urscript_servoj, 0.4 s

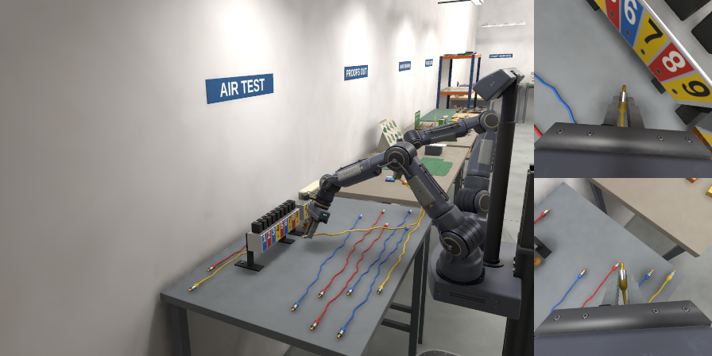R joints -53 -4 -30 114 -52 73 82, 392 -268 205, 35 -37 -86, -71 -71 2, 13. L joints -25 45 -25 77 -30 51 70, 618 223 64, 28 31 -91, 74 -68 0, 13. Torso joints 479. Base. Camera -42 1629 746, 50 -82 -27, -86 -51 -4
servoj([-0.9223, -0.0709, -0.5158, 1.9936, -0.9080, 1.2718, 1.4299]) # right
rq_move(224) # right
servoj([-0.4285, 0.7840, -0.4307, 1.3456, -0.5178, 0.8938, 1.2189]) # left
rq_move(224) # left
set_torso([0.479])
set_base([0.000, 0.000, 0.0000])

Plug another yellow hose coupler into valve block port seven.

servoj([-0.9059, 0.1894, -0.4842, 1.8590, -0.7594, 1.0940, 1.2914]) # right
rq_move(254) # right
servoj([-0.3930, 0.6693, -0.3633, 1.3871, -0.5360, 0.8745, 0.9878]) # left
rq_move(255) # left
set_base([0.000, 0.000, 0.0001])
